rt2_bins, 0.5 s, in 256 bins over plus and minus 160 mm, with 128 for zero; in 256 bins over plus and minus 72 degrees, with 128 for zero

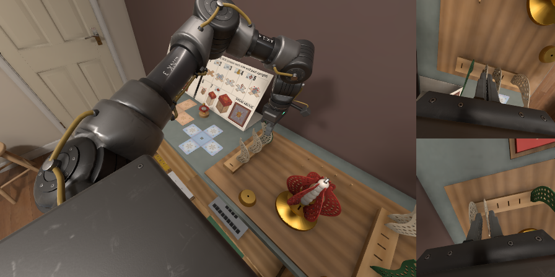R 619 -260 153, 0 0 -100, -100 4 0, 16. L 599 223 150, 0 0 -100, -100 -4 0, 1. Base. Camera 106 59 594, 48 50 -72, 72 -69 0

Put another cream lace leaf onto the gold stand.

0 128 128 128 128 128 128 218 110 76 167 128 128 218 255 128 128 128
